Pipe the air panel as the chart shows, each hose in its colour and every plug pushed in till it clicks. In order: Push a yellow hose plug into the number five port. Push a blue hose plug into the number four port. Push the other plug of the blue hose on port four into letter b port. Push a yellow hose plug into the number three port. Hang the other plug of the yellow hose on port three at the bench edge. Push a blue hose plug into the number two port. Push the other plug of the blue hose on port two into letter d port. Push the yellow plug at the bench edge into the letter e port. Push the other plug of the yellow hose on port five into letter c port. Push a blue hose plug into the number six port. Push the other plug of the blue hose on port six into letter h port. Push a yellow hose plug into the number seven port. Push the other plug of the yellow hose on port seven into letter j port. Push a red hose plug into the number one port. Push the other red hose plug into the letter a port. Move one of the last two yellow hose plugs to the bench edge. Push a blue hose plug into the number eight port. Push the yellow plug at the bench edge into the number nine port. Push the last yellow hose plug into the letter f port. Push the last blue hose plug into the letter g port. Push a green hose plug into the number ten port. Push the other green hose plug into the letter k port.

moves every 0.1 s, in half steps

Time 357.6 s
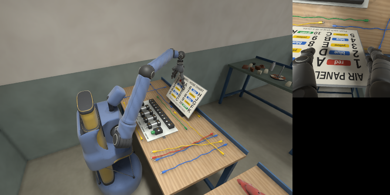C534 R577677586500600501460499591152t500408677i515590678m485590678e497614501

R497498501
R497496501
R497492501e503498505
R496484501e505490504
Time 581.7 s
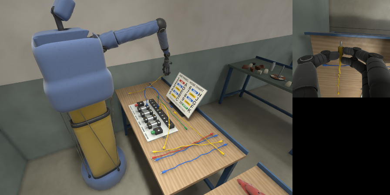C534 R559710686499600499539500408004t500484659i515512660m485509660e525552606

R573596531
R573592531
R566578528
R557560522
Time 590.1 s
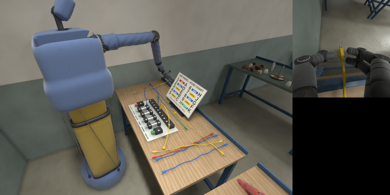C534 R582742696562578505530481406022t500478658i515522660m485522660e514579635

Rt500503500i500495500m500495500
Rt500502500i500495500m500495500
Rt500502500i500495500m500495500
Rt500503500i500495500m500495500
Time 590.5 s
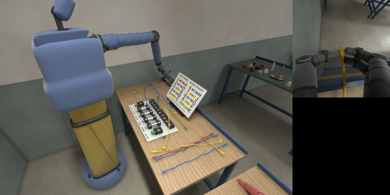C534 R582742696562578505530481406014t500480659i515517660m485516660e514579635

Rt500504500i500495500m500495500
Rt500504500i500496500
Rt500504500
Rt500502498i500497498m500498498
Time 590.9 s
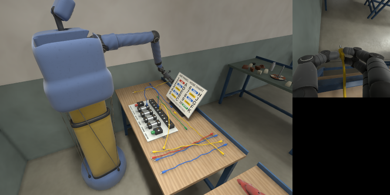C534 R582742696562578505530481406007t500484659i515514661m485513660e514579635

Rt500508494i500492495m500493496
Rt500513491i500487492m500488493
Rt500511493i500488494m500491496
Rt500511494m500493497
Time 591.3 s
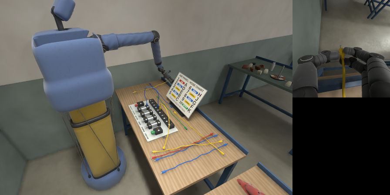C534 R582742696562578505530481406002t500486657i515514661m485505656e514579635

Rt500509495i500488494m500497499
Rt500506498i500490496m500500502
Rt500503499i500492496m500503503
Ri500492497
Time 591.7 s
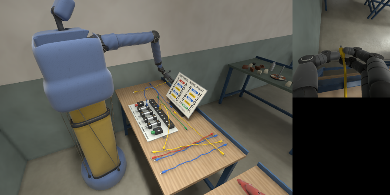C534 R582742696562578505530481406001t500486658i515514662m485505657e514579635

Rt500502499m500503502
Rt500501500i500494497
Rm500502502
hold
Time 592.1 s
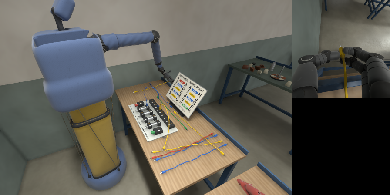C534 R582742696562578505530481406002t500486658i515514662m485506658e514579635

hold
hold
R500480497m500501500
R502460499498498501500
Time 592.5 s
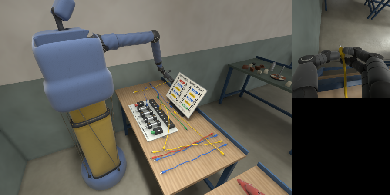C534 R582740696562578504530481407003t500485659i515514662m485508659e514579635

R502436496495498504500
R498418494494496505500t500501500e522466463
R489400488489496506500i500495498
R477390482488494507500
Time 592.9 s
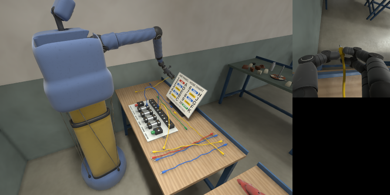C534 R581723695560580502534477409003t500485659i515513662m485508660e519569625

R467388472486494508500i500496498
R460394463486494511500e520448443
R451402454484492512500e516452445
R446410445481492512500e512452446
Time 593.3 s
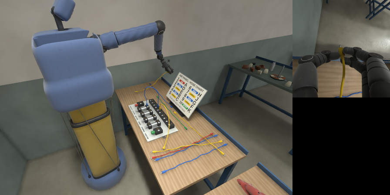C534 R572702687554584498541471414003t500485659i515513662m485508660e524555611

R444420435480490513500e508454451
R443428427481490514500e507458452
R442438419479490516500e505460454
R441444414479490516500e504464455
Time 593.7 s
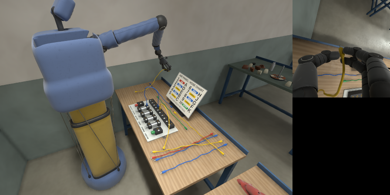C534 R560688672547588490551464422003t500485659i515513662m485508660e526543597

R440452410479490516500e500462457
R441460407479490516500e499464458
R442466406479488518500e499466458
R441470404479488518500e499470458
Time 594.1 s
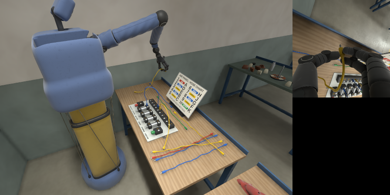C534 R549680653539591482562460432003t500485659i515513662m485508660e526534586

R440476403480488520500e497472462
R437482402480488520500e496476465
R437492405480488520500e497482470
R437502405480488520500e498488477
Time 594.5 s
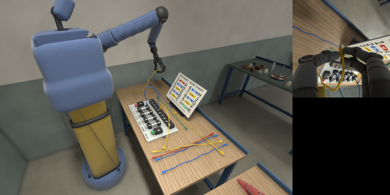C534 R536678633529592474573461444003t500485659i515513662m485508660e525527576

R443516403482488519500e500494480
R450528400483488520500e502500483
R459538398483490520500e505506486
R466544398483490520500e506510488
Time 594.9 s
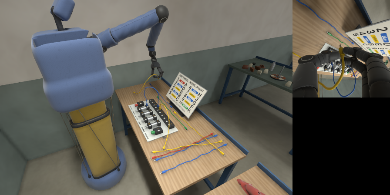C534 R528683615522592467581464453003t500485659i515513662m485508660e525525570

R472550399486488521500
R480550400487488520500
R485550399489490518500e507520492
R486552398488490517500e509524496
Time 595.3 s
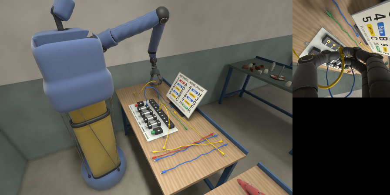C534 R523696591511590459590473465003t500485659i515513662m485508660e526527567

R487556400489492516500e512530499
R490560403489492516500e512532506
R492566409492492516500e513538510
R494570415492492513500e515548514
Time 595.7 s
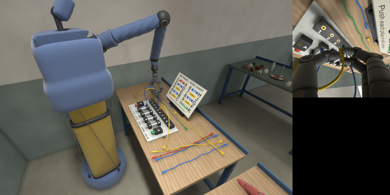C534 R521710571504588453594480472003t500485659i515513662m485508660e528533567

R496566431494494509500e516552515
R496560451496496508500
R496546471
R495534486
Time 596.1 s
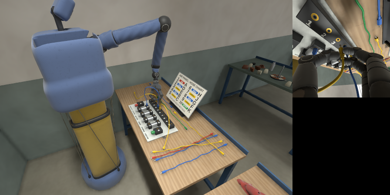C534 R521721562502587450596484475003t500485659i515513662m485508660e531542571

R496516498
R496504501
hold
hold
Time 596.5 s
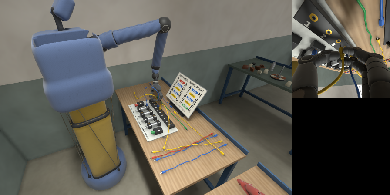C534 R521724561502587451596484475003t500485659i515513662m485508660e531544572

hold
hold
R497498502
R496498505
hold
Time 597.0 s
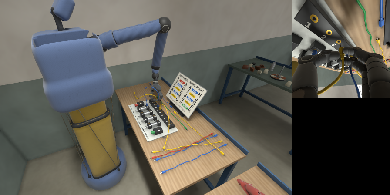C534 R521724562502587451596484475003t500485659i515513662m485508660e531544572

hold
hold
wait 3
R493508500498500501500
R490516503496498501500e505530524
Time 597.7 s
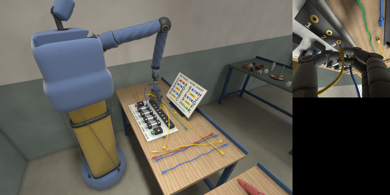C534 R521724562501587450596484475003t500485659i515513662m485508660e531545573

R492512503e504526522
hold
hold
hold
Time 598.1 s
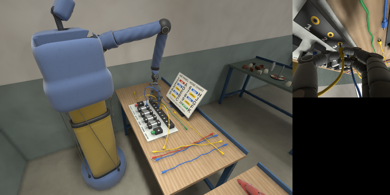C534 R520726562502586449596484476003t500485659i515513662m485508660e532548575

hold
hold
hold
hold
R497502502
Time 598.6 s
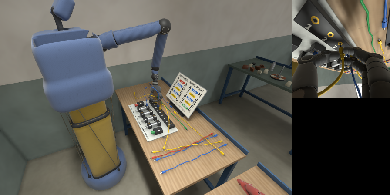C534 R520726562502586449596484476003t500485659i515513662m485508660e532548575

R497508502
R497508500
R498506497
R496502495
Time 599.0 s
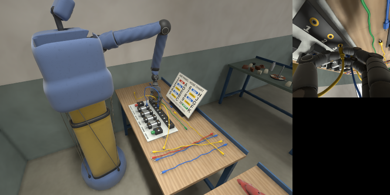C534 R520729562502586449596484476003t500485659i515513662m485508660e532549577

R496502495
R496502498
R496504501
R497502502
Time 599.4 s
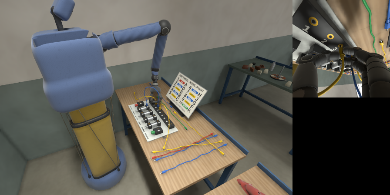C534 R520729561502586449596484476003t500485659i515514662m485508660e532550577

hold
hold
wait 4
Rt500504498i500494497m500499500
Rt500507496i500491495m500496498
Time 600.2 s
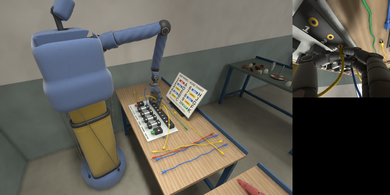C534 R520730562502586449596484476003t500485659i515514662m485508660e532550577

Rt500511494i500488493m500493496
R497498500t500511493i500487493m500493496
hold
Rt500511493
R497500500m500495497
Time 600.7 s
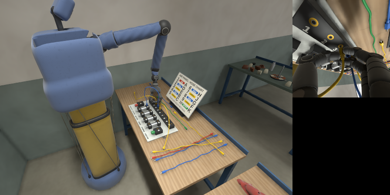C534 R520730562502586449596484476002t500486659i515514662m485506658e532550577

R497504500t500508495i500489494m500497498
R497508500t500509495
R497510500t500510495i500488494m500496498
R499510498t500511494i500487493m500495498
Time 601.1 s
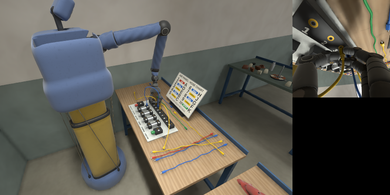C534 R520731562502586449596484476001t500486658i515514662m485506658e532551579

Ri500486493
hold
Rm500495497
hold
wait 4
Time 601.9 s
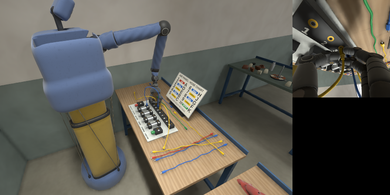C534 R520731562502586449596484476001t500486658i515514662m485505658e532551579

R497500500t500510494i500488493m500497498e501512502
R496500501t500504497i500494495m500503500
Rt500497499i500502497m500511501
R497498500t500494500i500504498m500513502
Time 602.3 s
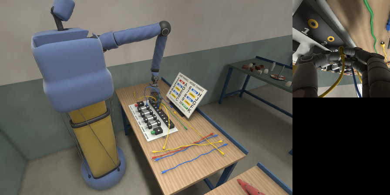C534 R520731562502586449596484476003t500486658i515515661m485509658e532552578

R497492500500500497500t500493501i500504498m500512502
R499486496501500492500i500503500m500505501
R499482496503498490500t500499500
R499484496503496490500
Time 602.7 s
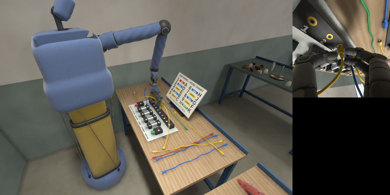C534 R520729561506587450595480477017t500480658i515518660m485519660e532550577

R500488497
R499494498
hold
hold
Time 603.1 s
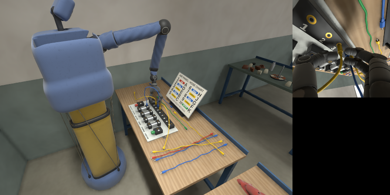C534 R520728561508587451595478478016t500480658i515518660m485519660e532549577

hold
hold
R496498498
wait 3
Rt500505500i500495500m500495500
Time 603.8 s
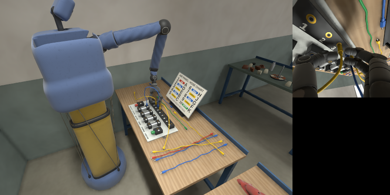C534 R520729560508587451595478478016t500480658i515518660m485519660e532549577

hold
Rt500501500i500495500m500495500
Rt500498500i500499500m500495500
Rm500495500
